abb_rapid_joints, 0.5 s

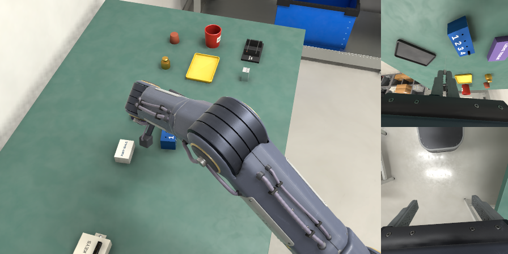R joints -41 36 -9 85 -12 71 38, 445 8 1067, 0 0 -100, 0 100 0, 110. L joints 52 35 3 71 29 53 -98, 499 566 960, 55 -27 -79, 46 89 2, 5. Torso joints 541. Camera -187 434 1774, 62 10 -78, 15 -99 -1
T_ROB_R: MoveAbsJ [-40.8,35.9,-9.5,85.1,-11.9,70.8,37.6], vmax, fine, tool0;
T_ROB_R: g_MoveTo 110.0;
T_ROB_L: MoveAbsJ [52.3,35.0,3.0,71.5,28.6,53.3,-97.6], vmax, fine, tool0;
T_ROB_L: g_MoveTo 5.2;
Set_torso [541.2];

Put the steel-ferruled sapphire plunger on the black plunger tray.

T_ROB_L: MoveAbsJ [29.6,35.4,-10.8,72.1,5.7,54.0,-73.7], vmax, fine, tool0;
T_ROB_L: g_MoveTo 5.9;
